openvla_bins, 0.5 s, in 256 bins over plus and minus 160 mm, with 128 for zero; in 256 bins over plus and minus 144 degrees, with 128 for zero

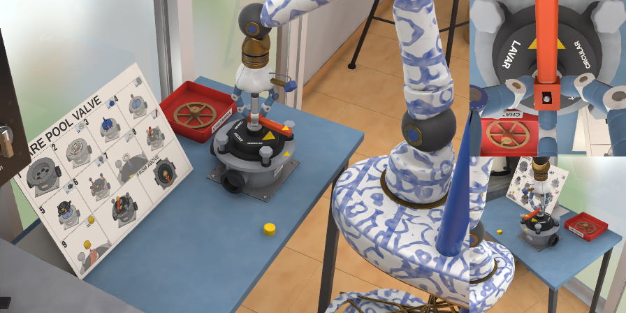R 46 -95 1703, 0 76 65, -87 32 -37, 22, tips 0 -20 146, 17 9 146, -15 9 146. Base. Camera 1195, 0 -76 -64

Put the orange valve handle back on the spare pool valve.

128 135 134 128 128 128 12 128 128 128 128 128 128 128 128 128 128 128 128
